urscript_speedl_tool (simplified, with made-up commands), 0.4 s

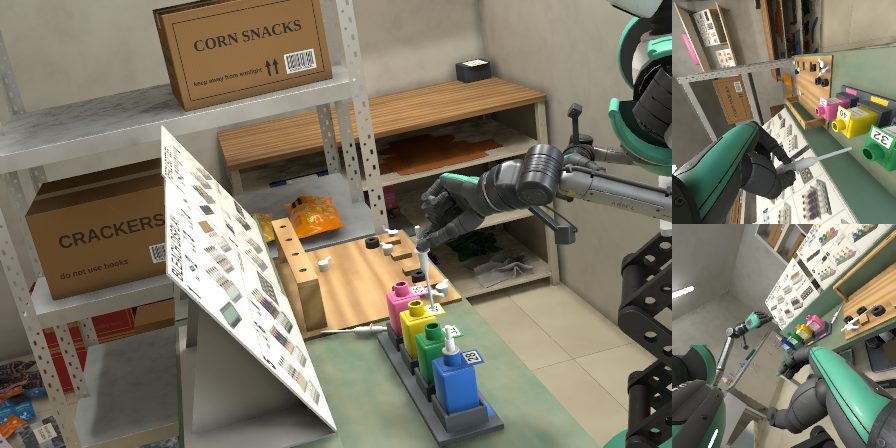R 396 524 1450, 28 1 -96, -96 1 -28, 51, tips 15 14 124, 24 80 126, 6 80 125, -10 40 66, -21 39 60. L 55 449 1098, -85 52 5, -3 4 -100, 2, tips 15 -33 124, 16 -55 125, 7 -45 63, -10 -43 56, -22 -41 51. Base. Camera 707, -6 34 94, 99 17 0

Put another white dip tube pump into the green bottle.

right: speedl(in_tool([0.000, 0.000, 0.000, 0.00, 0.00, 0.00]), a=5)
right: rq_move(120)
right: set_thumb([0.000, 0.000, 0.000])
right: set_index([0.000, 0.000, 0.000])
right: set_middle([0.000, 0.000, 0.000])
right: set_ring([0.000, 0.000, 0.000])
right: set_little([0.000, 0.000, 0.000])
left: speedl(in_tool([0.013, 0.023, 0.003, 0.07, -0.05, 0.03]), a=5)
left: rq_move(255)
left: set_thumb([0.000, 0.000, 0.000])
left: set_index([0.000, 0.000, 0.000])
left: set_middle([0.000, 0.000, 0.000])
left: set_ring([0.000, 0.000, 0.000])
left: set_little([0.000, 0.000, 0.000])
set_base([0.000, 0.000, 0.000])
